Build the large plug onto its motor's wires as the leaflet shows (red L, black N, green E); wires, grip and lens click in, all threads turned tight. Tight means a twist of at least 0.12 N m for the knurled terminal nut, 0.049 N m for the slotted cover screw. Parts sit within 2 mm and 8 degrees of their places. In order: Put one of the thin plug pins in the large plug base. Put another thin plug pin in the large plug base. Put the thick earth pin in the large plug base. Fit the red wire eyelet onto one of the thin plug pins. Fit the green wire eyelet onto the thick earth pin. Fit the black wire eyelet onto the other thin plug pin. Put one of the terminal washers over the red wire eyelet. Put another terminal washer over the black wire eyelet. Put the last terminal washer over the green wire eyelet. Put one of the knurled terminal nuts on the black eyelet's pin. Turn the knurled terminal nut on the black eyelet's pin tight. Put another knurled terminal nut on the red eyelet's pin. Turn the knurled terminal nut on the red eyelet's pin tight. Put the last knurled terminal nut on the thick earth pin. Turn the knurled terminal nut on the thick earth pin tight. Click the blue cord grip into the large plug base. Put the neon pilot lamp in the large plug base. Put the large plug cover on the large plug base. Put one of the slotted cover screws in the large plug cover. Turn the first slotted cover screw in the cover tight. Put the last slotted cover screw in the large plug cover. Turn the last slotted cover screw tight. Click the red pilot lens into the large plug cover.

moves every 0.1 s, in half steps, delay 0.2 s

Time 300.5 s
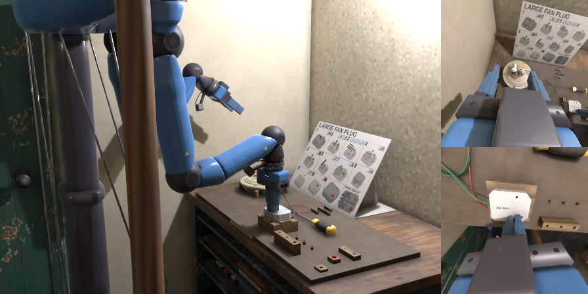C513 R541642620500600500547499412006e475599578 L517577723570564532541500409062e431599676

R502504501500612500500
R502504501500612500500
R502504501500610500500
R502504501500610500500
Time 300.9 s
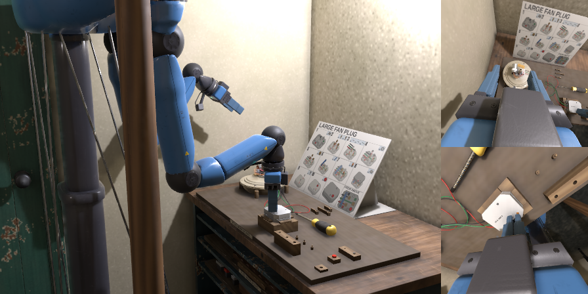C513 R541642620500600500465500406006e475599578 L517577723570564532541500409062e431599676

R502504501500610500500
R500504500500610500500
R500504500501612498500
R500504500500612500500
